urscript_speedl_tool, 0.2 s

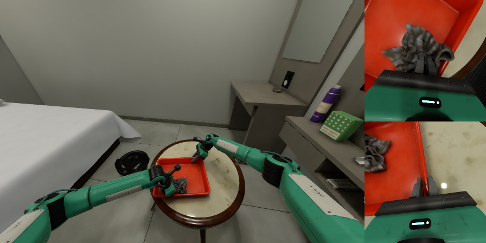R 76 675 589, -57 82 -5, -5 3 100, 17. L -30 689 381, 42 89 18, 39 0 -92, 9. Base. Head 0 32. Camera 1184, 0 52 85, 100 0 0

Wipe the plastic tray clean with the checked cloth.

speedl(in_tool([0.000, 0.000, 0.000, 0.00, 0.00, 0.00]), a=5) # right
rq_move(255) # right
speedl(in_tool([-0.160, -0.073, -0.076, -0.01, -0.56, 0.01]), a=5) # left
rq_move(245) # left
set_base([0.000, 0.000, 0.00])
set_head([0.00, 0.00])
